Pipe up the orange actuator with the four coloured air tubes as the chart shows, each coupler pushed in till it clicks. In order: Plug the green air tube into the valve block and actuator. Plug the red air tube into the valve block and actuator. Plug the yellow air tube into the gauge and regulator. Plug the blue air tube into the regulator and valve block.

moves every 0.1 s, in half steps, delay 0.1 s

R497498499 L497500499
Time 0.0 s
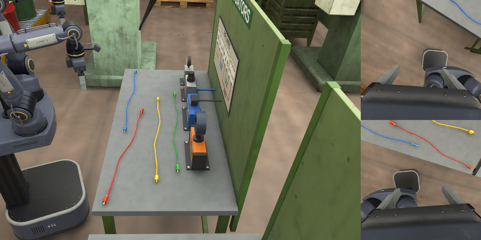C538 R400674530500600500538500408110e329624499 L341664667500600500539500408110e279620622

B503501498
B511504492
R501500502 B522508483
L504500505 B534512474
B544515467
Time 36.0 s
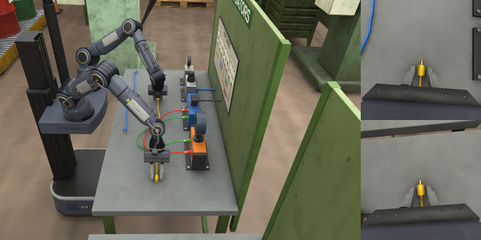C538 R484759470501591458400499497030e429653516 L479759628499591542600500503030e441656651

hold
R498498501500498500470 L498500501500500500470
hold
hold
hold
hold
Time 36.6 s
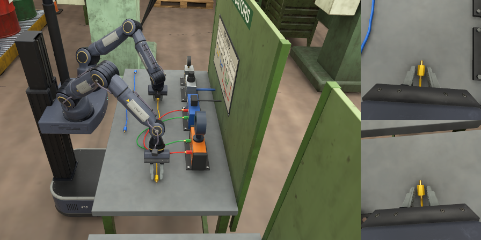C538 R484759469501591458400499496030e429653516 L479759628499591542600500503025e441656650

hold
hold
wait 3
R486468503 L487468502
R468438502 L472438502
R443420501e434442501 L447422501e459448525
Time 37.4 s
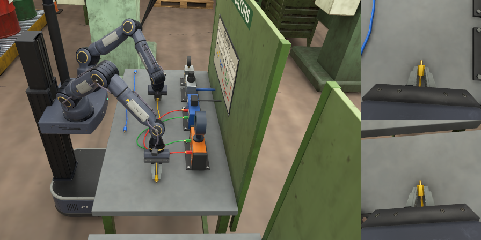C538 R484757469501591458400499496017e428652516 L478757628498591542600500503017e440654651

R420426499 L428430502
R402448499 L411448501
R391466500 L402466501
R391470500500498500500 L402472501501502502500
R404460500500494500500 L414462502500508500500
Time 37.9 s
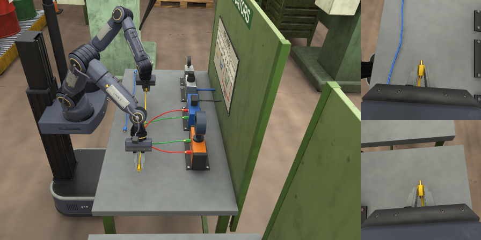C538 R463742469502591458400500496017e408636518 L459742628499591542600499503017e427640656

R439436507501482497500 L444436505499520498500e444462532
R478414519500470496500 L480414510501530497500e443464543
R509412545500464496500 L511416517500536496500
R523426571500464496500 L525428523500538496500
R530450592503466496500 L531450532500536496500
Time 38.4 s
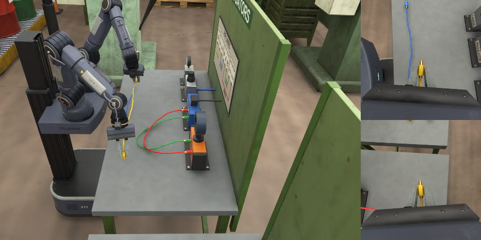C538 R450725474512591460403503477017e385627524 L448725629510591541598497483017e413630665

R533468604503468496500 L535468534498532496500
R534484610501472497500 L535484539498528496500
R534494610501476497500 L534494537498524496500
R533498613503478496500 L534498537498522496500
R532498611503480496500 L534498537498520496500
